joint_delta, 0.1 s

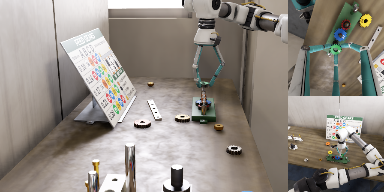R joints 90 117 -71 123 -81 100 -127, 242 -495 987, 2 -2 -100, 69 -73 2, 39, tips 0 -26 199, 22 13 199, -23 13 199. Torso joints 297. Base. Camera 1200 429 1324, -57 -77 -28, -80 60 -1

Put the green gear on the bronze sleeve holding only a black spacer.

R494504479501499484481486t500510497i488491496m512491497 B500500500
